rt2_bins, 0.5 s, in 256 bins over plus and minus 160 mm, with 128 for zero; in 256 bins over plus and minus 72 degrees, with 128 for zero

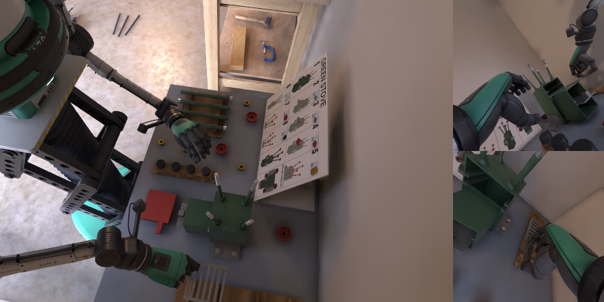R 394 -284 89, 13 -3 -99, 99 -4 13, 7, tips 18 32 107, 17 64 108, 6 44 67, -10 40 59, -19 34 62. L 372 15 127, 64 -65 -42, -29 30 -91, 60, tips 15 -9 124, 21 -85 126, 4 -85 125, -12 -85 122, -27 -87 110. Base. Camera 512 -371 883, -7 49 -87, 99 17 2

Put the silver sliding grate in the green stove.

0 32 173 144 125 127 125 255 128 128 128 128 128 128 128 128 128 128 128 128 128 128 128 128 128 128 128 128 128 95 128 128 128 128 128 128 128 128 128 128 128 128 128 128 128 128 128 128
